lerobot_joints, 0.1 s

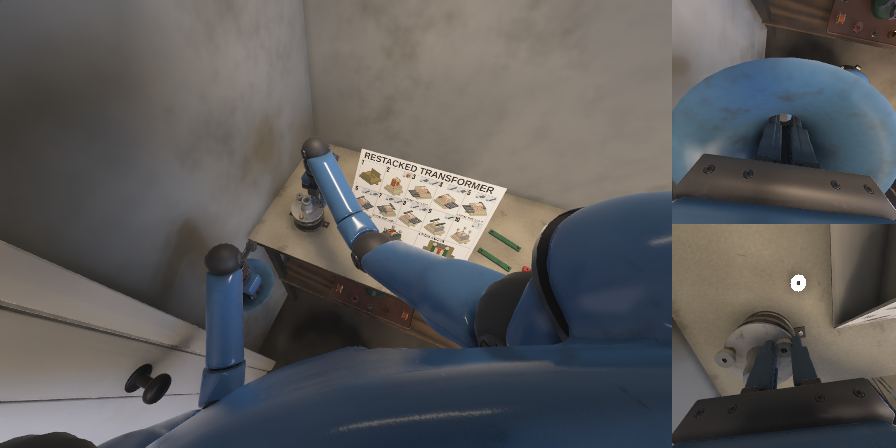R joints -9 36 70 0 -105 -130, 631 -128 102, 0 0 -100, -65 -76 0, 22. L joints -12 -3 116 0 -113 151, 400 146 53, 0 0 -100, -65 -76 0, 13. Torso joints 706. Base. Head -17 57. Camera 97 -21 798, 52 -16 -84, -30 -96 0
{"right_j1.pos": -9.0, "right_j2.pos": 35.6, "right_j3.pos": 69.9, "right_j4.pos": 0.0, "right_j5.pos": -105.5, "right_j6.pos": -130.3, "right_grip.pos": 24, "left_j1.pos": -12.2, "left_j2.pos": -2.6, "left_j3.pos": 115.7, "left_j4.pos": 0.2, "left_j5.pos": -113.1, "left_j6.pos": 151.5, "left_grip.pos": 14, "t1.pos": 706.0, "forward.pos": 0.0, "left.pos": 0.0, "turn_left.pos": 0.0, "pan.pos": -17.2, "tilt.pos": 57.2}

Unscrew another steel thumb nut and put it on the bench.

{"right_j1.pos": -9.0, "right_j2.pos": 35.6, "right_j3.pos": 70.0, "right_j4.pos": 0.0, "right_j5.pos": -105.6, "right_j6.pos": -159.1, "right_grip.pos": 39, "left_j1.pos": -12.2, "left_j2.pos": -2.6, "left_j3.pos": 115.8, "left_j4.pos": 0.2, "left_j5.pos": -113.2, "left_j6.pos": 151.5, "left_grip.pos": 19, "t1.pos": 706.0, "forward.pos": 0.0, "left.pos": 0.0, "turn_left.pos": 0.0, "pan.pos": -17.2, "tilt.pos": 57.2}
